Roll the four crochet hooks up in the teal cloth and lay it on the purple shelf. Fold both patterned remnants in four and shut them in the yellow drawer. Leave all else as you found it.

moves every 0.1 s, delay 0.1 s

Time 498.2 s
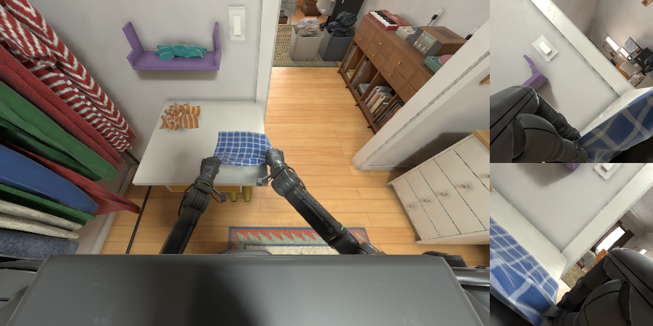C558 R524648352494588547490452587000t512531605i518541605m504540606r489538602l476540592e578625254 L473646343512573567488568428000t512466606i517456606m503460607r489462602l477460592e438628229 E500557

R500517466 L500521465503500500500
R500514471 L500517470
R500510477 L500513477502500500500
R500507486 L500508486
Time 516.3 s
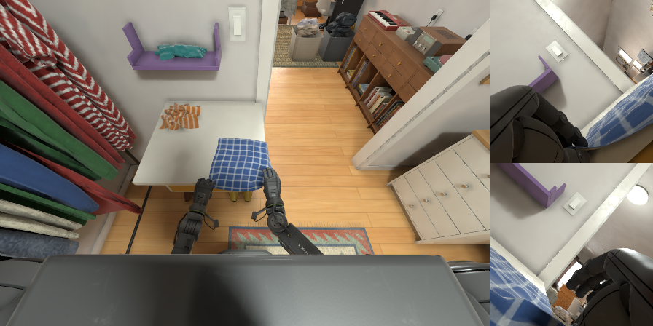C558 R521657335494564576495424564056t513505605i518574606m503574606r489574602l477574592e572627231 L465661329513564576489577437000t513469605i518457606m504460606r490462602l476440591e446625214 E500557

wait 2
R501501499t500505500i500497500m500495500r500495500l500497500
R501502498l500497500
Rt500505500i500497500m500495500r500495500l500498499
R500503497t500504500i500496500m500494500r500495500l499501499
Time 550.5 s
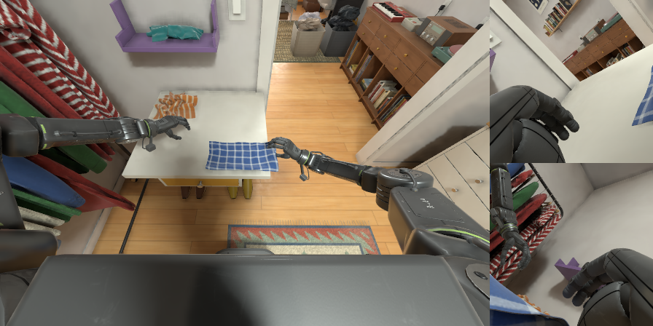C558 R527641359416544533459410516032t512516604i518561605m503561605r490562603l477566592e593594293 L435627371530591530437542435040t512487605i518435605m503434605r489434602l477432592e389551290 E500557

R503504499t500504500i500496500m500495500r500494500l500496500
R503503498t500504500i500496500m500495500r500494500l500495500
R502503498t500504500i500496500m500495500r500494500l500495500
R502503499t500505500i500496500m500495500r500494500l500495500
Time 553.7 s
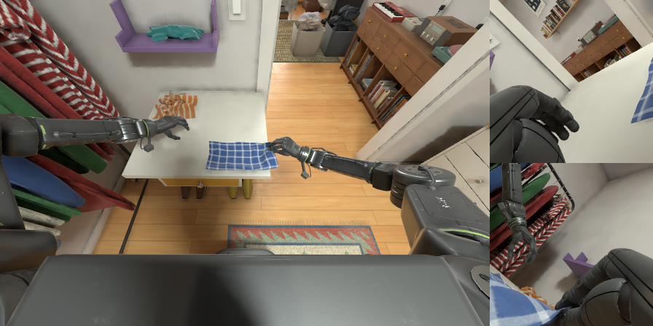C558 R525635358424556533446417517000t511532606i518543606m503542607r489538602l477540592e601586292 L434628370530591529434542437040t512487605i518435605m503434605r489434602l477432592e389551290 E500557

R476467499500500484500 L495503498500502500500
R475468499500499484500 L495502498500502500500e500501500
R473472499500499484500 L496502498500503500500e499503500
R470476499500499484500 L496502498500503500500
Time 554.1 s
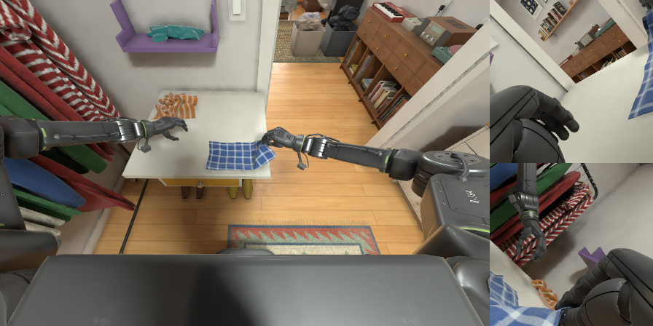C558 R516625358436570533431430516000t511532606i518542606m503542607r489538602l477540592e604575295 L432629370531591529433542439040t512487605i518435605m503434605r489434602l477432592e389553289 E500557

R466480499500500484500 L495502498500503500500
R464483499501500484500 L495502498500503500500
R463485499501500484500 L495502498e499502498
R463488499500500484500 L495502498500502500500e498504497
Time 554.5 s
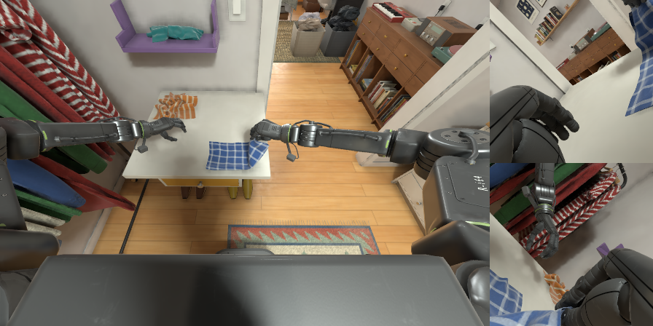C558 R506619358449580533420442516000t511532606i518542606m503542607r489538602l477540592e601569300 L431629370532591528431542441040t512487605i518435605m503434605r489434602l477432592e389553289 E500557

R462494499500500485500 L496502497500503500500
R461501499500500486500 L496502497
R461506499500500486500 L496502498501503501500
R462508499500500486500 L496502498e499504499
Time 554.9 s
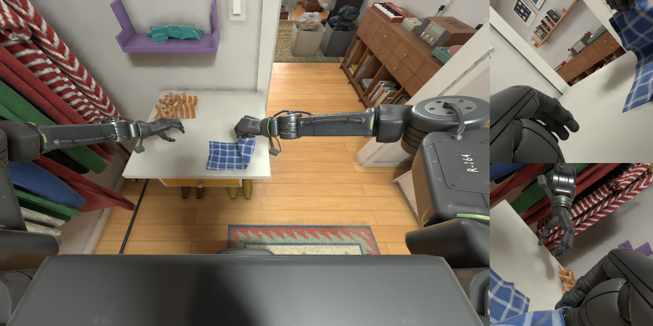C558 R493618358464587533411457516000t511532606i518542606m503542607r489538602l477540592e591559309 L429630369533591527429542443040t512487605i518435605m503434605r489434602l477432592e388555289 E500557

R463511498500500487500 L496502498500503500500e499506498
R465515498501500488500 L495502498500503500500
R467520498501500489500 L495502498
R470522498500500490500 L496502498500502500500
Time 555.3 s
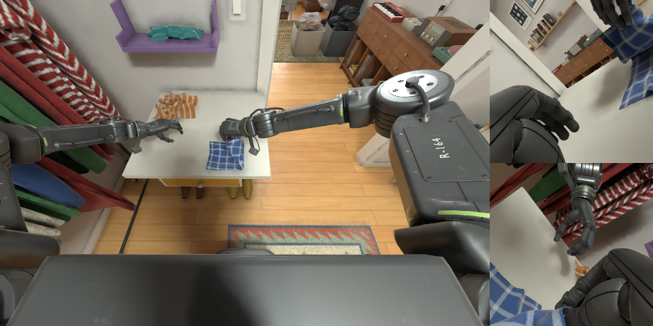C558 R480622358478592533405472516000t511532606i518542606m503542607r489538602l477540592e574552316 L427630368534591526427542446040t512487605i518435605m503434605r489434602l477432592e388557288 E500557

R475520499500500492500 L497501498500502500500e500502499
R481515499500500494500 L498501498500502500500e500504500
R489509498
R496504498
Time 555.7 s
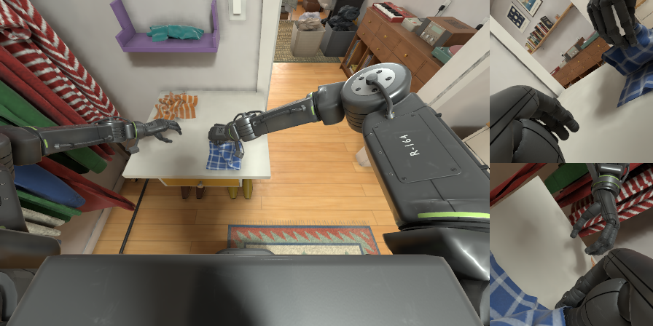C558 R472629358487594533403481516000t511532606i518542606m503542607r489538602l477540592e559551318 L426631368534591525426542448040t512487605i518435605m503434605r489434602l477432592e388558288 E500557

hold
hold
R501501499
hold
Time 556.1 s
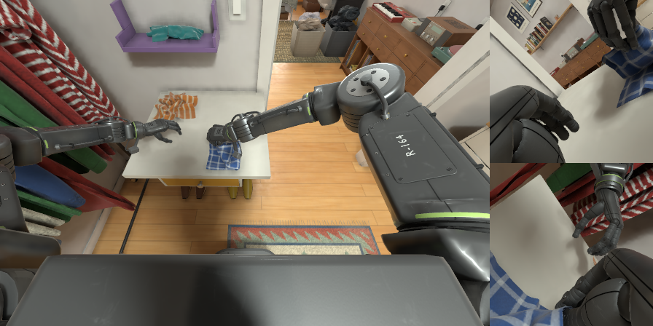C558 R471629358487594533403481516000t511532606i518542606m503542607r489538602l477540592e557551318 L426631368534591525426542448040t512487605i518435605m503434605r489434602l477432592e388558288 E500557

R499503498499499500500
R497506499496498500500
R494510500492495500500
R490513501488493500500
R488514502485492500500e447489495
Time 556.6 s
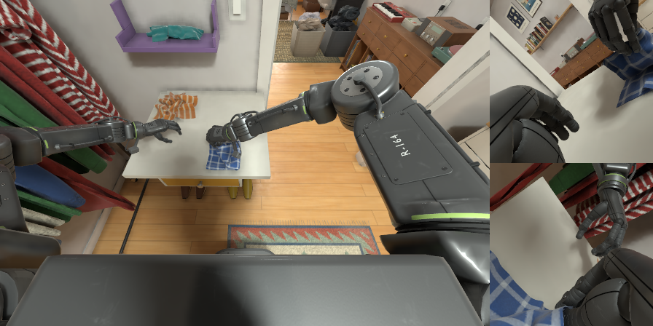C558 R470631358487595529403482514000t511532606i518542606m503542607r489538602l477540592e553549318 L426631368534591525426542448040t512487605i518435605m503434605r489434602l477432592e388558288 E500557

R488514502484492500500e456505495
R490516501483492500500e469522496
R494518500483492500500e477535496
R497517500484493499500e480539495
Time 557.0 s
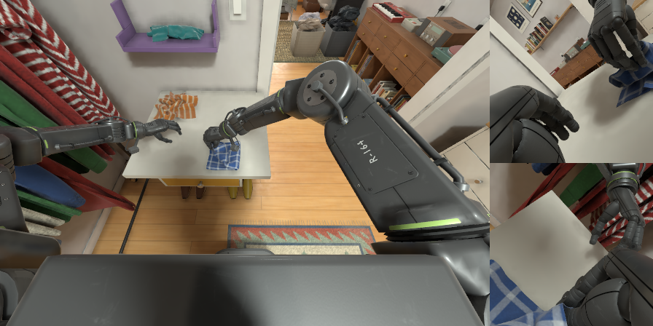C558 R466636358485598509402484507000t511532606i518542606m503542607r489538602l477540592e538550317 L426631368534591525426542448040t512487605i518435605m503434605r489434602l477432592e388558288 E500557

R498514500487495499500e483537494
R499510500491497499500e485527493
R500506499e491516496
hold
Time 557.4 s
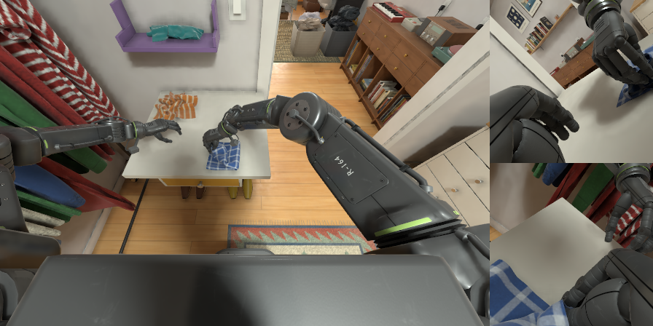C558 R464641358486599490401486503000t511532606i518542606m503542607r489538602l477540592e532564314 L426631368534591525426542448040t512487605i518435605m503434605r489434602l477432592e388558287 E500557

hold
hold
hold
hold
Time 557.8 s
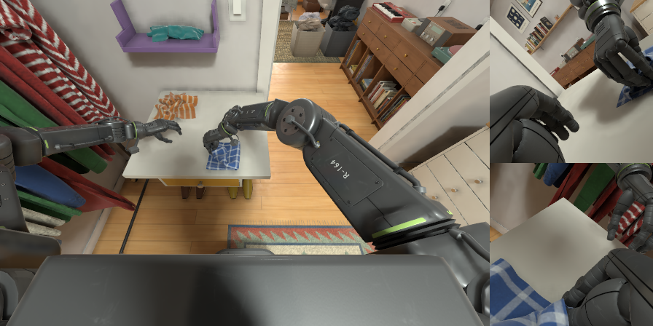C558 R464642358486598490401486503000t511532606i518542606m503542607r489538602l477540592e532564314 L426631368534591525426542448040t512487605i518435605m503434605r489434602l477432592e388558288 E500557

hold
hold
R502499498
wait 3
R500500499500500501500t503519494
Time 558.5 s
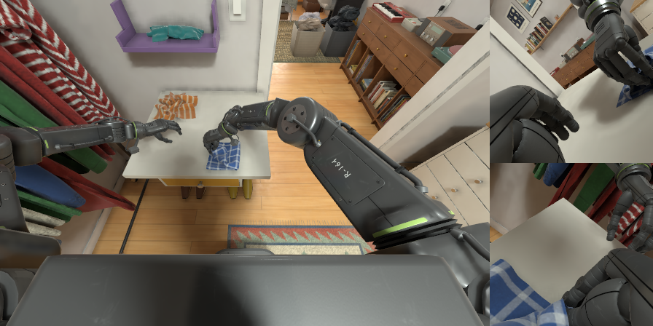C558 R464642358486598490401486503000t511532606i518542606m503542607r489538602l477540592e532564314 L426631368534591525426542448040t512487605i518435605m503434605r489434602l477432592e388558288 E500557

Rt502509498i500500499m500502499r499509502l497507502
R498500499501500502500t502488500i501518502m500516500r498521502l497522503
R497500498501500503500t502474499i500525501m500526499r500531500l499529501e503504500
R497499499502500504500t501471498i500526499m501526498r501526499l502525498e507506501
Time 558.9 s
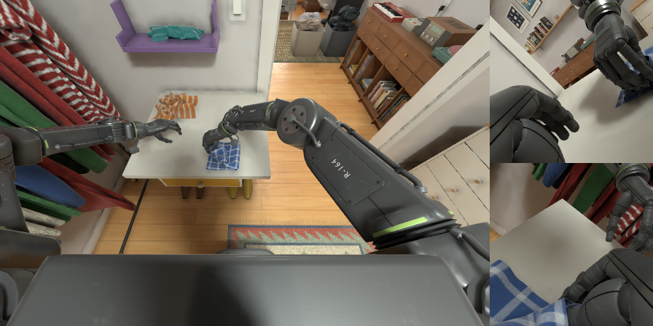C558 R464642358484598490401485503009t512529606i518551607m503551607r488552604l473554595e532564314 L426631368534591525426542448040t512487605i518435605m503434605r489434602l477432592e388558288 E500557

R497499499502500504500t500481498i499517498
R497499499502500504500m500508499r501507499l502508498
R496500499501500504500
R497500499501501504500i500501500m500502500l501502499
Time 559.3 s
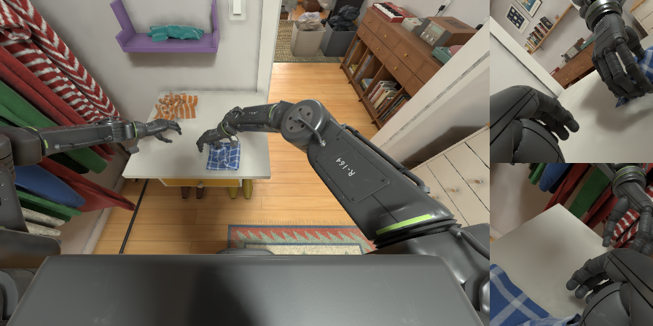C558 R462641358480598492402480502055t513505604i517573605m503572605r489573603l476574592e534566315 L426631368534591525426542448040t512487605i518435605m503434605r489434602l477432592e388558287 E500557

R497499500501501504500
R496499499502501504500e504507501
R495499499502500504500
R495498499502500504500l501499500
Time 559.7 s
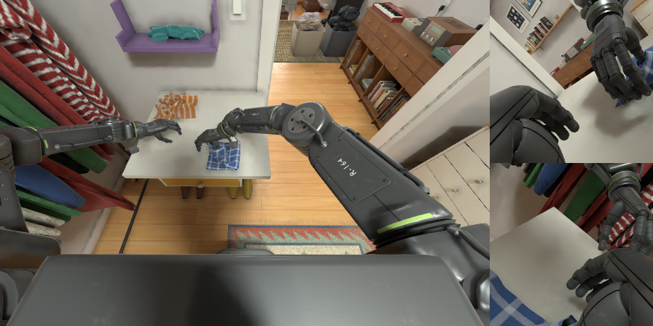C558 R460641358475597494403476503056t513505604i517574605m504574605r490574602l477575591e536567315 L426631368534591525426542448040t512487605i518435605m503434605r489434602l477432592e388558288 E500557

R495498500501500504500
R495498500501501504500
R494498500501501504500l500500501e500508498
R494498499502500504500
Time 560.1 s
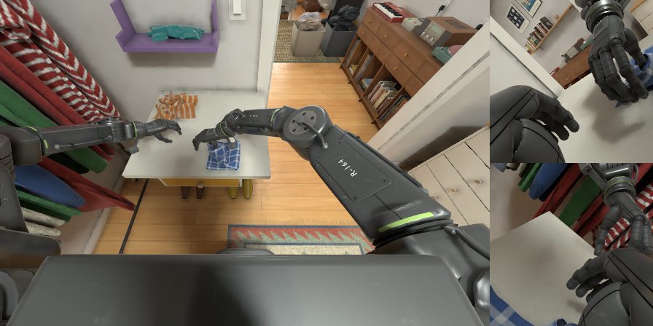C558 R458640358471596495404471503057t513505604i517574605m504574605r490574602l477574591e536569314 L426630368534591525426542448040t512487605i518435605m503434605r489434602l477432592e388558287 E500557

R495498500502500504500
R496499499501500504500l500501500
R497499500501501503500
R498500499
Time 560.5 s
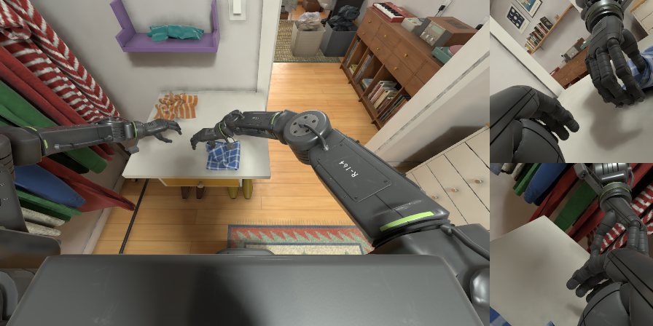C558 R455639359467594496406467502057t513505604i517574605m504574605r490574602l477575592e536572314 L426630368534591525426542448040t512487605i518435605m503434605r489434602l477432592e388558287 E500557

hold
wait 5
R501499499
R501496499e499499499 L501496499e501495501
R501490499e499493499 L501490499e501489501
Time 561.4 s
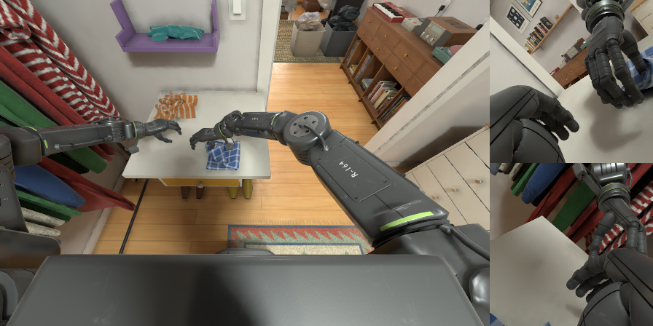C558 R455639359466594497406466503057t513505604i517574605m504574605r490574602l477576592e537572314 L426630368534591525426542448040t512487605i518435605m503434605r489434602l477432592e388558287 E500557

R502482498e499484499 L501482499e501481501
R502474498e499474500 L501475498e501474501
R501468498e500468501 L501468498e500468500
R501466498e499466501 L501466499e500467500
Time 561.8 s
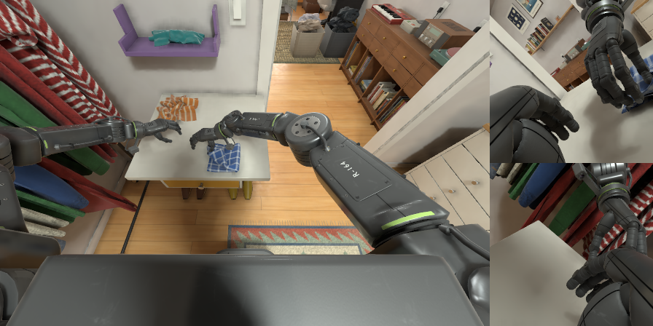C558 R455639359466594497406466503057t513505604i517574605m504574605r490574602l477576592e537573313 L426630368534591525426542448040t512487605i518435605m503434605r489434602l477432592e388558287 E500557

R501468498e499467501 L501468499e500468501
R501470499e498469500 L501470499e501470501
R501471499e497471500 L501471499e501470501
R501472499e497472500 L501472499e501471501
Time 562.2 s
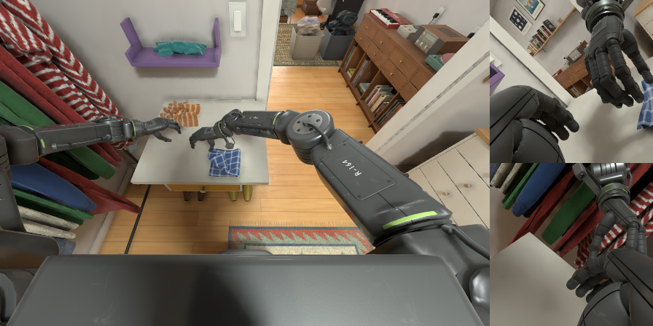C558 R455637359466594497406466503057t513505604i517574605m504574605r490574602l477576592e538571314 L426629368534591525426542448040t512487605i518435605m503434605r489434602l477432592e388556287 E500557

R501473498e497472500 L501473499e501471501
R502473498e497472500 L502473498e501472502
R502475499e496473499 L502475499e502473502
R502479499e494478497 L501480499e503476503
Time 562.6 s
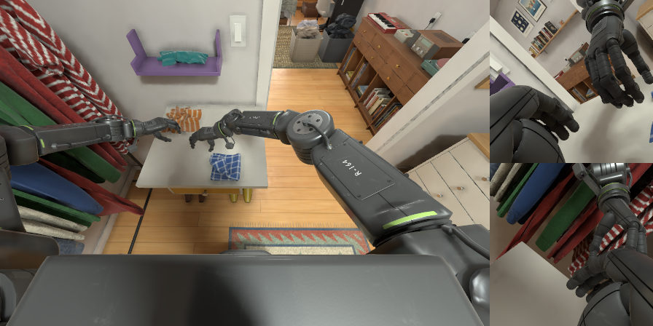C558 R455637359466594497406466503057t513505604i517574605m504574605r490574602l477576592e538572314 L426629368534591525426542448040t512487605i518435605m503434605r489434602l477432592e388557287 E500557

R501487498e495486498 L501487499e502484503
Re496493499
hold
hold
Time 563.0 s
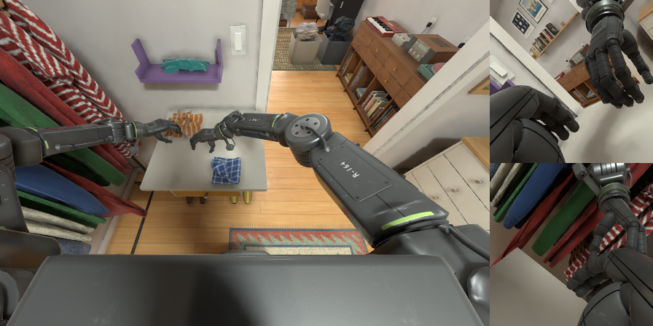C558 R455639359466594497406466503057t513505604i517574605m504574605r490574602l477576592e537574313 L426631368534591525426542448040t512487605i518435605m503434605r489434602l477432592e388558287 E500557

hold
hold
R501500499500500501500
R500500500501501503500
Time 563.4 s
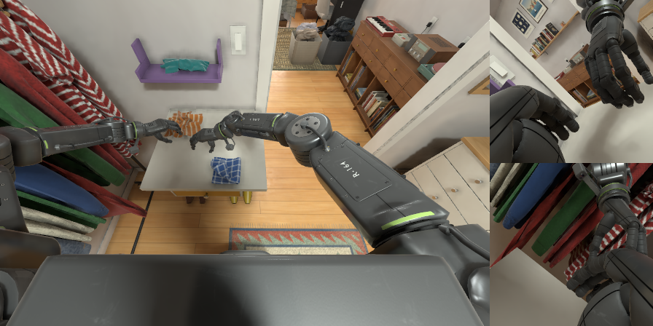C558 R455639359466594497406466503057t513505604i517574605m504574605r490574602l477576592e537574313 L426631368534591525426542448040t512487605i518435605m503434605r489434602l477432592e388558287 E500557

R499501502503503507500
R500503505506507511500
R503504511509512515500e519520497
R510506518512518516500e526525495
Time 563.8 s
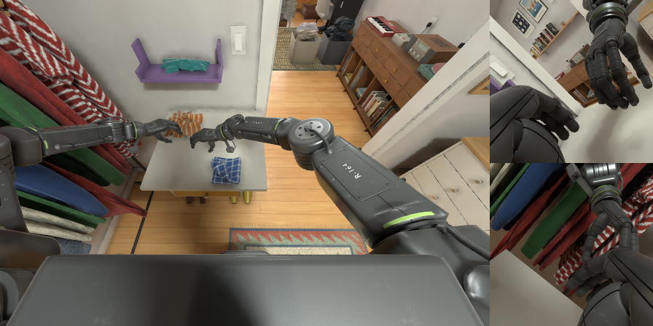C558 R454640360457590503410457506057t513505604i517574605m504574605r490574602l477576592e539576313 L426631368534591525426542448040t512487605i518435605m503434605r489434602l477432592e388558287 E500557

R522508525514524513500e533530492
R537513531514529508500e538535486
R555519534512532501500e542537481
R571525533507533494500
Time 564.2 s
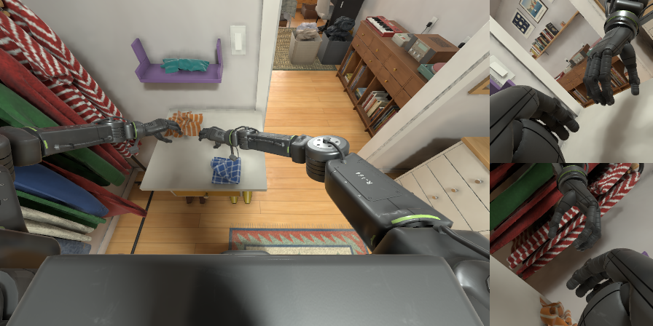C558 R461642371450581530421443523057t513505604i517574605m504574605r490574602l477576592e550587310 L426631368534591525426542448040t512487605i518435605m503434605r489434602l477432592e388558287 E500557

R582529527499531488500e542534474
R586531516491527485500e539530472
R583532501484518485500e536526471
R575528487480509488500e533523471
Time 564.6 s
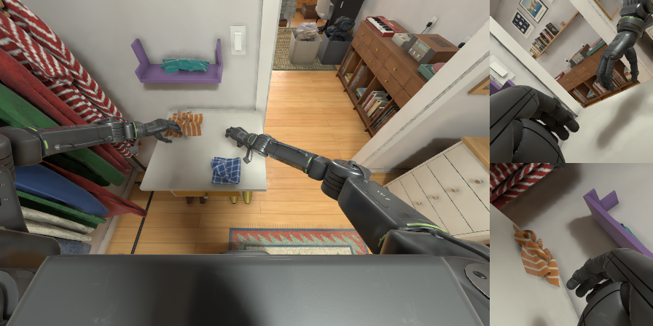C558 R489652380475587542427454551057t513505604i517574605m504574605r490574602l477576592e565599302 L426631368534591525426542448040t512487605i518435605m503434605r489434602l477432592e388558287 E500557

R565521477480499492500e530519472
R554512472483492496500e527514474
R544504471488489500500e523511476
R534498475492488502500e519508480
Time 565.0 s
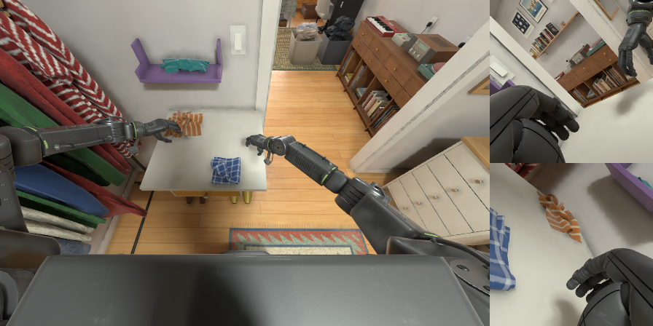C558 R511659373484596521424474559057t513505604i517574605m504574605r490574602l477576592e576606292 L426630368534591525426542448040t512487605i518435605m503434605r489434602l477432592e388558287 E500557

R525496480496489503500e514505486
R516496487498492503500e509502492
R508498493e504500497
R504500497e501500500
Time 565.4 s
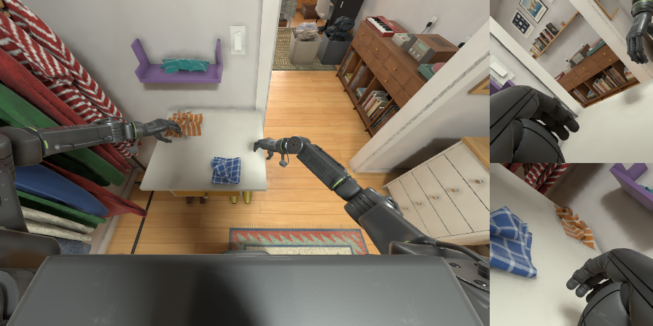C558 R519658366479597514418474551057t513505604i517574605m504574605r490574602l477575592e582609285 L426630368534591525426542448040t512487605i518435605m503434605r489434602l477432592e388558288 E500557

hold
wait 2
L502500499
L506501503502499501500
L515504512504496502500
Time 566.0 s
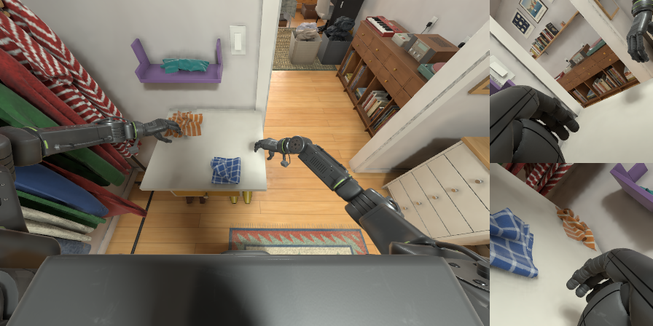C558 R520658366478597514418474551057t513505604i517574605m504574605r490574602l477576592e583609285 L426630368534591525426542448040t512487605i518435605m503434605r489434602l477432592e388558287 E500557

L526507521507492502500
L537510529509488504500
L546515531508484505500
L551520527504481507500
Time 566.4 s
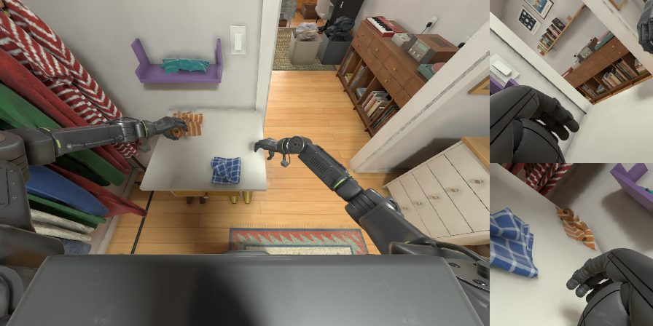C558 R520658366478597514418474551057t513505604i517574605m504574605r490574602l477576592e583609285 L435633377528589535430544444040t512487605i518435605m503434605r489434602l477432592e392564291 E500557

L553525517499479509500
L552530503492480511500e523541507
L549534487484482512500e524544503
L546535471478487511500e523544499
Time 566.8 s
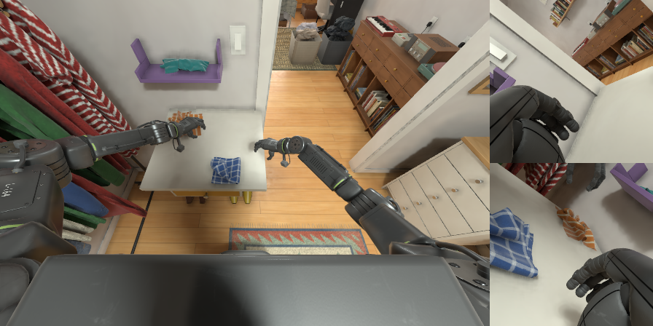C558 R520658366478597514418474551057t513505604i517574605m504574605r490574602l477575592e582609285 L451642383510592537441535427040t512487605i518435605m503434605r489434602l477432592e399578294 E500557

L541532459474493510500e522541496
L534526454474498508500e519536494
L527519456476501505500e516529493
L519513463480503503500e513522494
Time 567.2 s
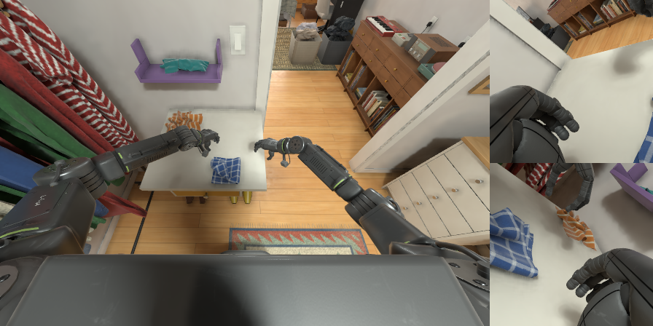C558 R520658366478597514418474551057t513505604i517574605m504574605r490574602l477575592e582609285 L463652371498599512446509416040t512487605i518435605m503434605r489434602l477432592e404589292 E500557

L512507475487503502500e509513496
L506504487
hold
hold
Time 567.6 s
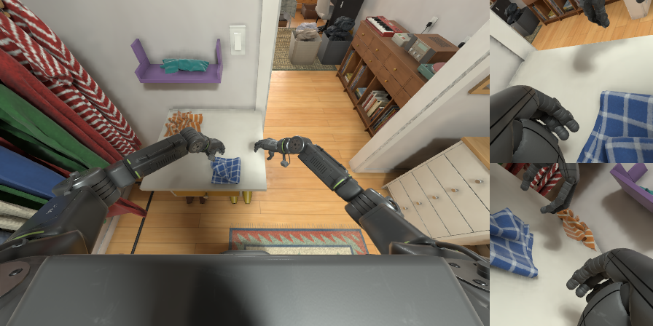C558 R520658366478597514418474551057t513505604i517574605m504574605r490574602l477576592e582609285 L468655361495600493443492418040t512487605i518435605m503434605r489434602l477432592e408595290 E500557

hold
L502507500498500501500t500496500i500503500m500502500r500503500l500503500
L505515502496500503500t500495500i500505500m500505500r500505500l500505500
L508526504493500505500
